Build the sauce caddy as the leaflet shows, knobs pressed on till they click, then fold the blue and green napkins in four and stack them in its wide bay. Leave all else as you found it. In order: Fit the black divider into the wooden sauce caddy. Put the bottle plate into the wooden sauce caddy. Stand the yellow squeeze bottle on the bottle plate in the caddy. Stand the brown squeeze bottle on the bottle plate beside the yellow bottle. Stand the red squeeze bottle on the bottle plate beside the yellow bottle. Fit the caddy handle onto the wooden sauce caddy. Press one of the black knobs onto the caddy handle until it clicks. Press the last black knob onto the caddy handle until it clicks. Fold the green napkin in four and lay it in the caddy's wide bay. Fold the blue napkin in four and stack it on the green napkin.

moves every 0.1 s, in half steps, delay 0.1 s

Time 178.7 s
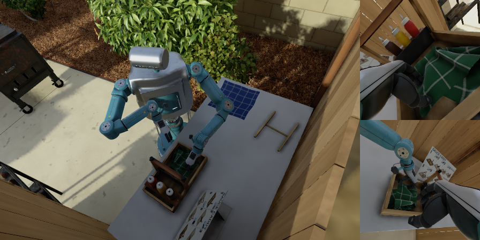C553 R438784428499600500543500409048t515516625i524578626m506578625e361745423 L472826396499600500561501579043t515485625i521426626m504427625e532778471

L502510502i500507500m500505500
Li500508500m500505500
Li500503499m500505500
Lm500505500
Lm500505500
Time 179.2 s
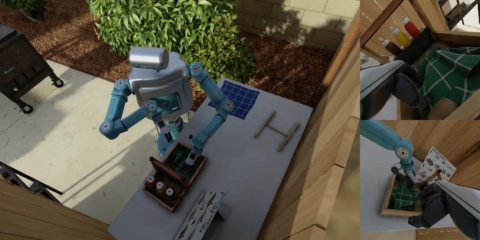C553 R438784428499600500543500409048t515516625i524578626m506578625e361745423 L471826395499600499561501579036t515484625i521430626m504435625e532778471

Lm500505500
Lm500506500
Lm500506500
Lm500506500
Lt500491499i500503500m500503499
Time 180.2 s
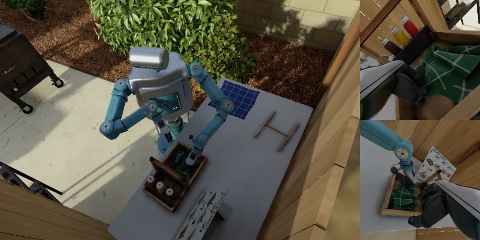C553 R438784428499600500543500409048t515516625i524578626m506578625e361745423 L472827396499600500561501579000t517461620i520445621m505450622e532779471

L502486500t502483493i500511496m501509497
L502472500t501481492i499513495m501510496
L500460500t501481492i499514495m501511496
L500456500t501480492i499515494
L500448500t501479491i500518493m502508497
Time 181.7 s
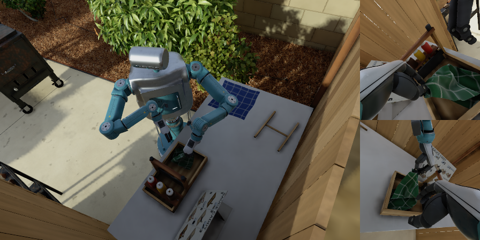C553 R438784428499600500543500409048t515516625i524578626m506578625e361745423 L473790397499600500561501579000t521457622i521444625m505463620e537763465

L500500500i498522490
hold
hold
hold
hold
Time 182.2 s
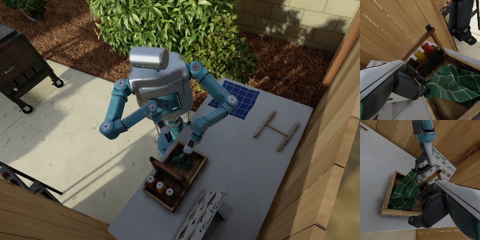C553 R438784428499600500543500409048t515516625i524578626m506578625e361745423 L473790397499600500561501579000t522458622i523445626m505463619e536763465

L506474504496498502500
L509446509494496506500
L513422513489496507500
L517410517487496509500
L517404519487494509500
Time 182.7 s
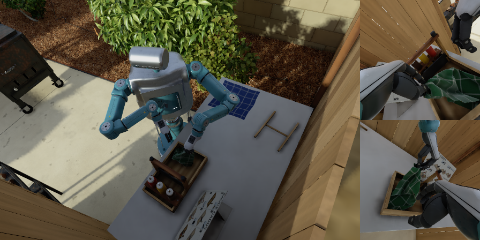C553 R438784428499600500543500410048t515516625i524578626m506578625e361745423 L475778399495600494559508580000t522458622i523445626m505463619e541759467

L519404519487494509500
L523406524487494509500e529464516
L528408528487494509500e533464522
L536412534487492509500
L542416539487492509500
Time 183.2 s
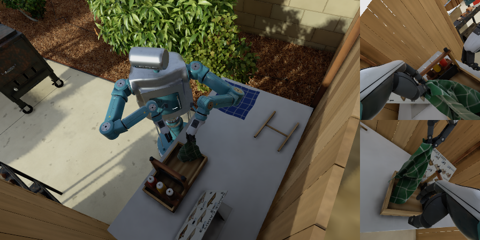C553 R438784428499600500543500409048t515516625i524578626m506578625e361745423 L481753405488597481553523582000t522458622i524444626m505463619e548750472

L545426543488494507500
L547434545489494507500
L549440549492494505500
L551444549492494505500
L551446549490494505500
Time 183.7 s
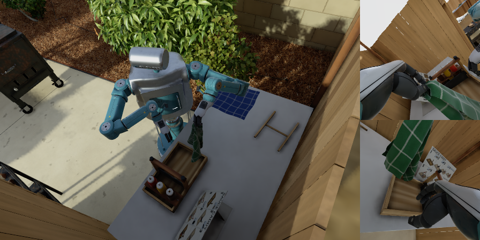C553 R438784428499600500543500410048t515516625i524578626m506578625e361745423 L493734416483594470546534582000t522458622i524444626m505463619e557744484

L551446549490494505500
L545452545492496505500
L536462534496496504500
L519480519498498502500
L506492506
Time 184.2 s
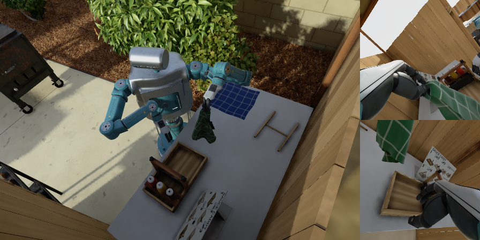C553 R438784428499600500543500409048t515516625i524578626m506578625e361745423 L504722427481591462541542581000t522458622i524444626m505463619e562741496

hold
hold
hold
hold
hold
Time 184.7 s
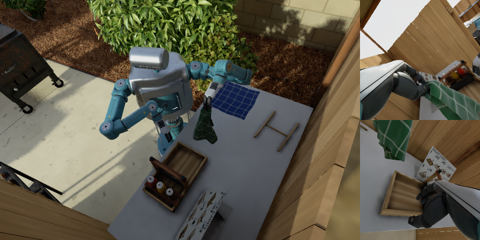C553 R438784428499600500543500409048t515516625i524578626m506578625e361745423 L504721428481590462541543581000t522458622i524444626m505463619e562741496

hold
hold
hold
hold
hold
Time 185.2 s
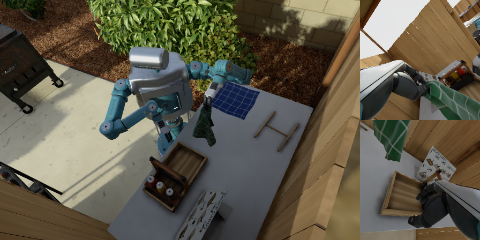C553 R438784428499600500543500409048t515516625i524578626m506578625e361745422 L504721428481590462541543581000t522458622i524444626m505463619e562741496

hold
hold
hold
hold
hold
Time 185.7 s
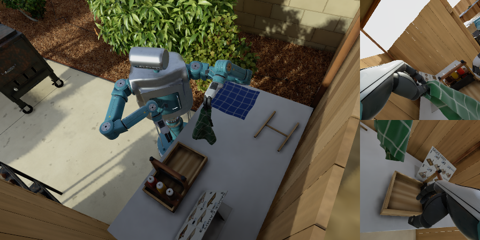C553 R438784428499600500543500409048t515516625i524578626m506578625e361745422 L504721428481590462541543581000t522458622i524444626m505463619e562741496

hold
hold
hold
hold
hold
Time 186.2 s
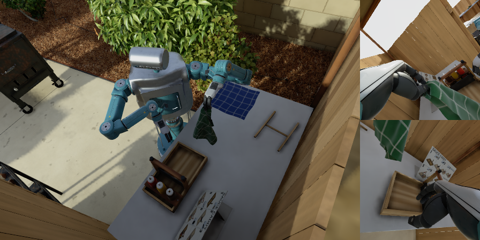C553 R438784428499600500543500409048t515516625i524578626m506578625e361745423 L504721428481590462541543581000t522458622i524444626m505463619e562741496

hold
hold
hold
hold
hold
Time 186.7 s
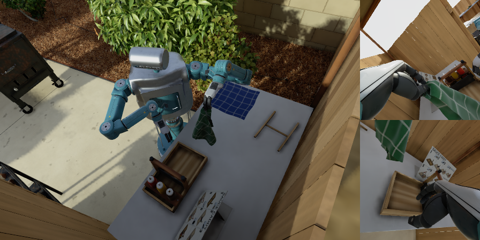C553 R438784428499600500543500409048t515516625i524578626m506578625e361745423 L504721428481590462541543581000t522458622i524444626m505463619e562741496

hold
hold
hold
hold
hold
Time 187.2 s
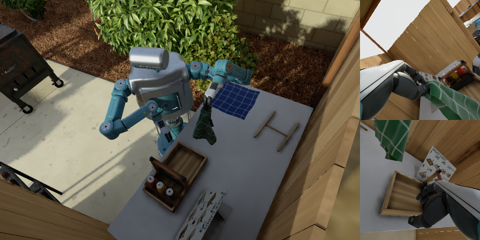C553 R438784428499600500543500409048t515516625i524578626m506578625e361745423 L504721428481590462541543581000t522458622i524444626m505463619e562741496

hold
hold
hold
hold
hold
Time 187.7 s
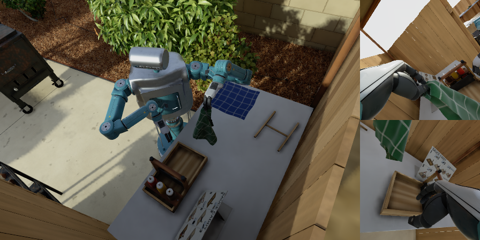C553 R438784428499600500543500409048t515516625i524578626m506578625e361745423 L504721428481590462541543581000t522458622i524444626m505463619e562741496

hold
hold
hold
hold
hold
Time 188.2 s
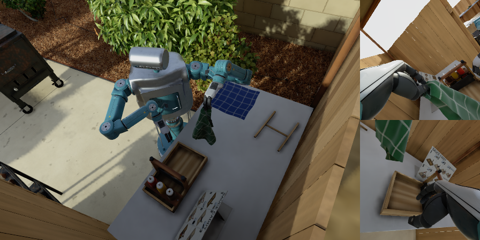C553 R438784428499600500543500409048t515516625i524578626m506578625e361745423 L504721428481590462541543581000t522458622i524444626m505463619e562741496

hold
hold
hold
hold
R522488497492488503500 L506500494501486508500
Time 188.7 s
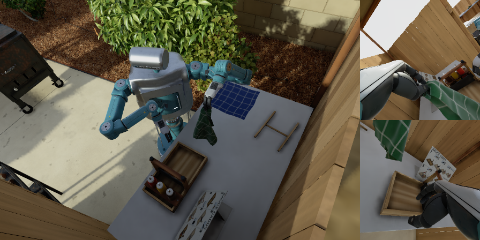C553 R438784428499600500543500409048t515516625i524578626m506578625e361745423 L504721428481590462541543581000t522458622i524444626m505463619e562741496

R544474495484476507500 L511500489505474514500
R565464494475466510500 L515502487507466518500
R575458493471460512500 L515500487507464520500
R576458495469456512500 L513500487505464520500
R576460497469456512500e556452504 L513500487505464520500
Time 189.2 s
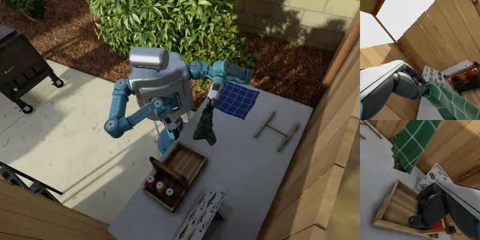C553 R452775426494598480565489425048t515515625i524578626m506578625e375737421 L507721425477589461513542590000t521457622i524444626m505463619e563740496

R576464499469456512500 L513500487507464520500
R576468501469456512500 L513500487507464520500
R572472505469456512500 L513500487507464520500
R570474509469456512500 L513502485507464520500
R569480511469456512500 L513500485507462518500
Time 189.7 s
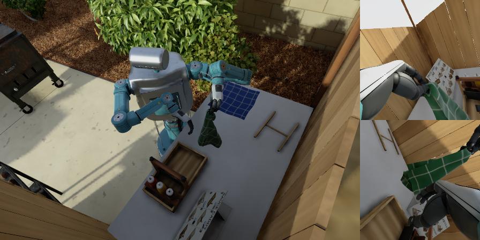C553 R472766425496587451591482461048t515515625i524578626m506578625e388727424 L510721421474587458475536590000t520457622i524444626m505463619e561739492

R569484513469456512500e539474515 L513500487507462518500t499478489
R567486516469456512500e539474517 L513500487507464520500
R567488518469456512500e535476516 L513500487507464520500i495523489
R567490518469456512500 L513500487507464520500e489482479
R563492516469458512500 L511500487507464518500e493472488
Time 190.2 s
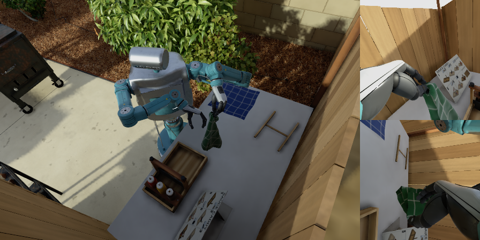C553 R491762428510570429599490504048t515515625i524578626m506578625e399721428 L514721417472585455441522578000t519456622i524444626m505463619e558735486

R557494516473462510500e527504510 L513500487507464518500e494466494
R545492513480468507500e520518505 L513500487507464520500e494460496
R526496508488480503500e510516501 L513502487507464520500e494462498
Re504506500 L511500485507464520500e490462493
R500500500 L511500487507466518500e491466491
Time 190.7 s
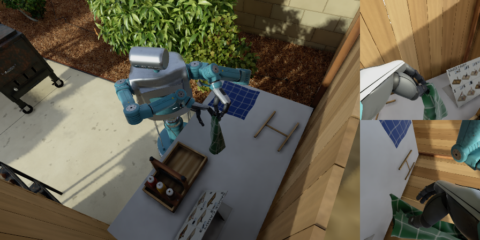C553 R503760431526557422595501532048t515515625i524578626m506578625e403722430 L517722413473583451416504554000t519456621i523444626m505463620e557726484

L511500491505470516500e491474489
L506500494501482508500e492486495
L502500498500494502500
hold
hold
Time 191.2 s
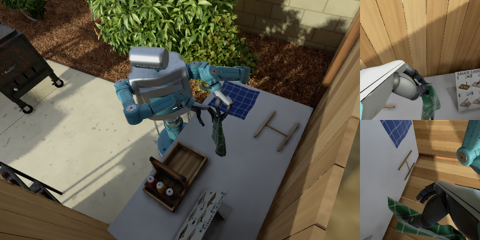C553 R503760431526557422595500532048t515515625i524578626m506578625e403722430 L519722411474582448408495539000t519456621i523444626m505463620e555722483

hold
hold
hold
hold
hold
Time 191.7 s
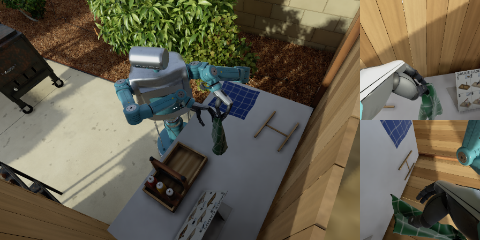C553 R503760431526557422595500532048t515515625i524578626m506578625e403722429 L519722411474582448408495539000t519456621i523444626m505463620e555723483

hold
hold
hold
hold
hold
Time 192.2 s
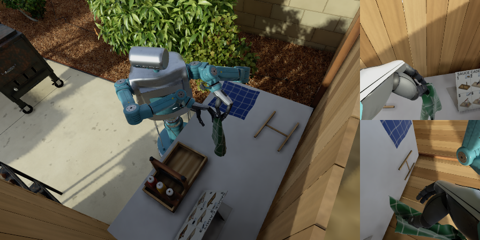C553 R503760431526557422595500532048t515515625i524578626m506578625e403722429 L519722411474582449408495539000t519456621i523444626m505463620e555723483

hold
hold
hold
hold
hold
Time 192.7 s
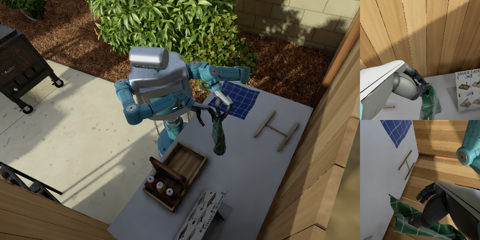C553 R503760431526557422595500532048t515515625i524578626m506578625e403722429 L519722411474582449408495539000t519456621i523444626m505463620e555723483

hold
hold
hold
hold
hold
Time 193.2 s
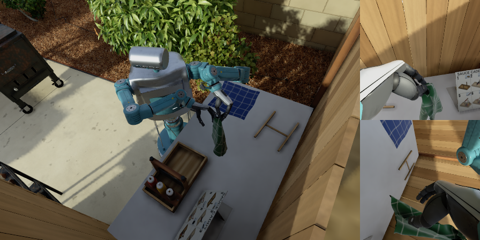C553 R503760431526557422595500532048t515515625i524578626m506578625e403722429 L519722411474582448408495539000t519456621i523444626m505463620e555723483

hold
hold
hold
hold
hold
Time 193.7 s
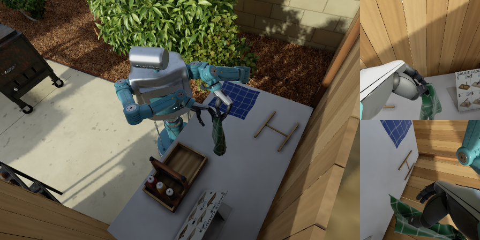C553 R503760431526557422595500532048t515515625i524578626m506578625e403722429 L519722411474582448408495539000t519456621i523444626m505463620e555723483

hold
R503482488500494500500t500503500i500498500m500497500
R504462476500488500500t500505500i500497500
R504448468500484500500t500506500i500494500m500495500
R504444466498484500500t501507499i500497499m500497499
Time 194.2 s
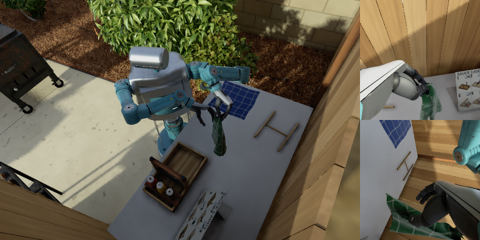C553 R504753427531557424592500538040t515520625i524575626m506575625e399719429 L519722411474582448408495539000t519456621i523444626m505463620e555723483

R506442466498482500500t500502500i500497500m500498500
R506444466500482500500t500504500i500495500m500495500
R506456468500486498500t500503500
R506472470500492498500i500496500m500495500
R506486472t500506499i500497499m500498499
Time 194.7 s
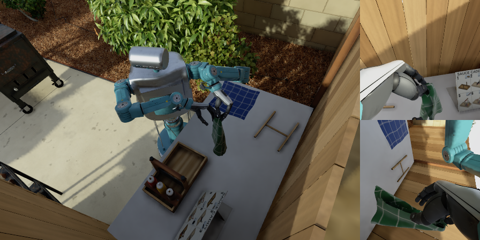C553 R505741419541556428587500550028t515525624i524568625m506569625e395714429 L519722411474582448408495539000t519456621i523444626m505463620e555723483

R508494474t500501500i500499500m500499500
R508500474
R506500474
R506500476
R506500476498500500500
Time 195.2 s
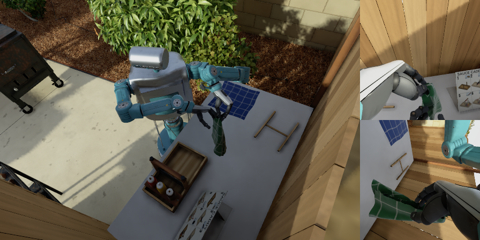C553 R507740412541556428586500550026t515527624i524567625m506568625e396715429 L519722411474582449408495539000t519456621i523444626m505463620e555723483

R505500478
R505500480
R505502480
R505502482
R503500488
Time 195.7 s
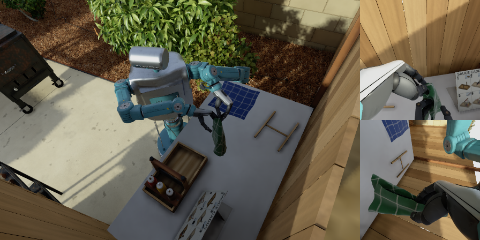C553 R509740407541556428586501550026t515527624i524567625m506568625e397716429 L519722411474582448408495539000t519456621i523444626m505463620e555723483

hold
hold
hold
hold
hold
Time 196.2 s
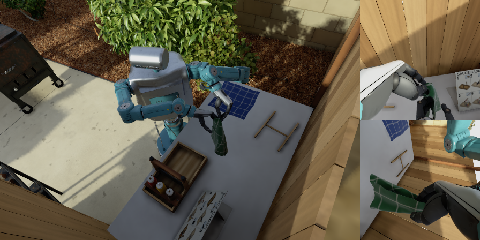C553 R509740406542556428586501550026t515527624i524567625m506568625e398717429 L519722411474582449408495539000t519456621i523444626m505463620e555723483

hold
hold
R500504500
R498518500
R498534500e496510496
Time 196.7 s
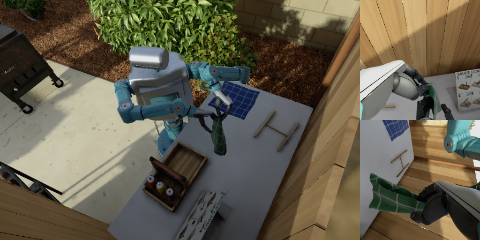C553 R509741406541556428586501550026t515527624i524567625m506568625e397717428 L519721411474582448408495539000t519456621i523444626m505463620e555723483

R498542500
R498544502
R496546500
R496544500
R496544500
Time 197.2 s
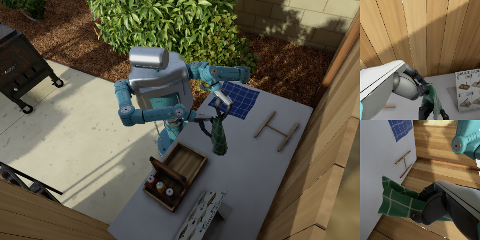C553 R508753406542556428586501550026t515527624i524567625m506568625e396723427 L519722411474582449408495539000t519456621i523444626m505463620e555723483

R496544502
R496542502
R496540502
R498540502e496546494
R498540502e496546496
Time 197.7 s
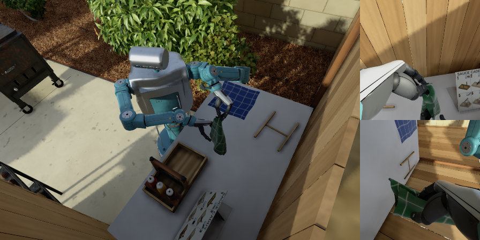C553 R507764407542556428586501550026t515527624i524567625m506568625e395732425 L519722412474582448408495539000t519456621i523444626m505463620e555723483

R496540502e496536498
R496534502e496526498
R498522502
hold
R500500500
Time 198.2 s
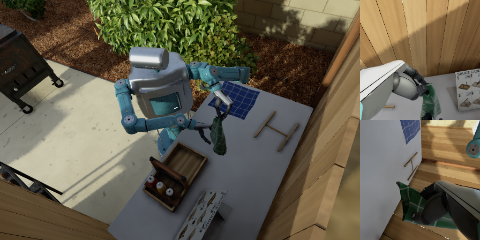C553 R506771407541556428586501550026t515527624i524567625m506568625e395738425 L519722411474582449408495539000t519456621i523444626m505463620e555723483

hold
hold
hold
hold
hold
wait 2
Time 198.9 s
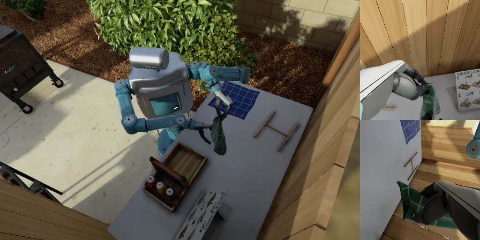C553 R506771407541556428586501550026t515527624i524567625m506568625e395738425 L519722411474582449408495539000t519456621i523444626m505463620e555723483

hold
R491494513
R480490529
R476486536500498500500
R477482539500496500500
R482468531500488500500
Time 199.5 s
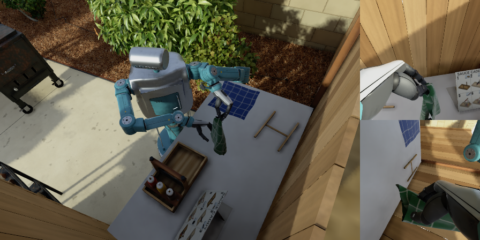C553 R502769413542556428586500551026t515527624i524567625m506568625e391738423 L519721411474582448408495539000t519456621i523444626m505463620e555723483

R488456523500478500500
R493446512500470500500
R498440506498464500500
R500434500498464498500
R502432500498466496500
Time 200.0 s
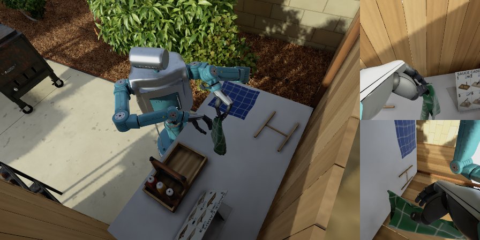C553 R501756418558555440571501570026t515527624i524567625m506568625e385723424 L519722411474582448408495539000t519456621i523444626m505463620e555723483

R502440502500468498500
R502454502500472498500
R502472502500482498500
hold
hold
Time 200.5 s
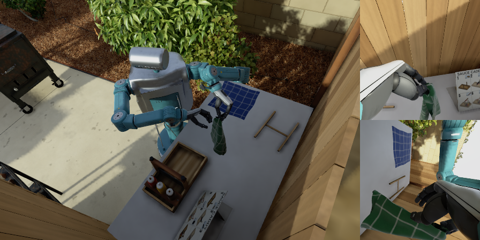C553 R502744418571553454554500584026t515527624i524567625m506568625e386728423 L519722411474582449408495539000t519456621i523444626m505463620e555723483

hold
hold
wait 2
R502524504496506496500m500499500
R503546508492514493500m501500500e484482501
R503554510493516491500t500504499i500498499m500498499e488470503
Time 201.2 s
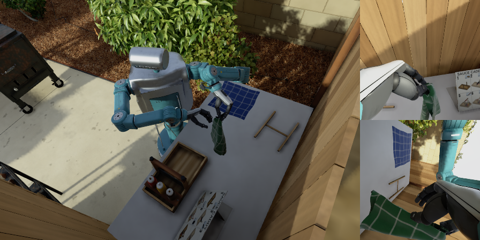C553 R502747419571551451557501583026t515527624i524567625m506567625e385726423 L519722411474582449408495539000t519456621i523444626m505463620e555723483

R501550510493512491500t500501500i500499500m499500500e494482502
R503556514493510491500t500504500i500498500m499498500e498528496
R505560514493514489500t500500501i500499500e503600490
R505560512493516488500t500503500e504636496
R504554496495514492500t500499500m501500500e502612502
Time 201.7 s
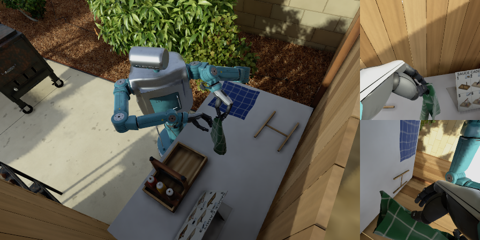C553 R503762422568542439566501575021t515529625i524565625m506565625e385741422 L519722412474582449408495539000t519456621i523444626m505463620e555723483

R503542486494508496500e502564506
R503534480
R504526476
R501516478
R501508482
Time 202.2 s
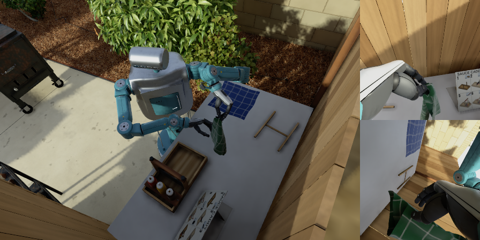C553 R504771418566538435570501571022t515529624i524565625m507565625e385749423 L519721411474582448408495539000t519456621i523444626m505463620e555723483

R501500484
R503500484
R501500484
R499500486
R495498490
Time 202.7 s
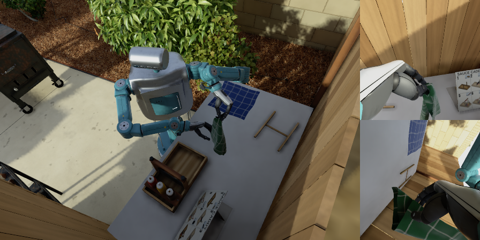C553 R504771413566538435570501571022t515529624i524565625m507565625e385746423 L519722411474582449408495539000t519456621i523444626m505463620e555723483

R491500491
R488500493
R488500493
R488500493
R491500491
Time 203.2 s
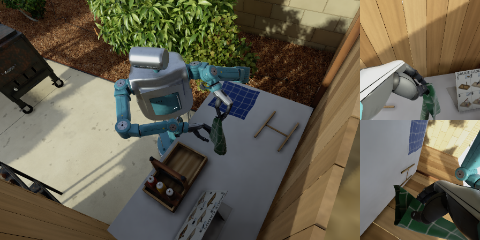C553 R501771411566538435570501571022t515529624i524565625m507565625e382745422 L519722411474582448408495539000t519456621i523444626m505463620e555723483

R493500489
R497500488
R499500486
R499500488
R499500492
